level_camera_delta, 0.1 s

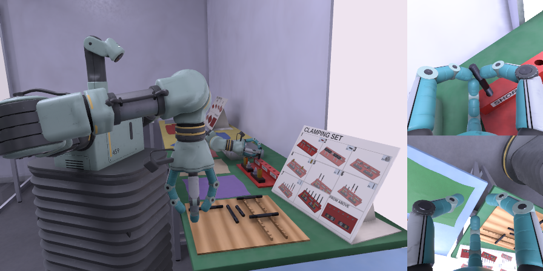R -29 275 579, 0 100 0, -9 0 100, 40, tips 0 -29 147, 24 14 147, -24 14 147. L 285 401 1503, 98 17 -7, -6 -4 -100, 12, tips 0 16 132, 10 -8 132, -9 -8 131. Base. Camera 486, -1 20 98, 100 3 0

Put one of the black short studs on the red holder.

R500500500500500500499t500500500i500500500m500500500 L500500500500500500510t500501500i508499501m492499502 B500500500
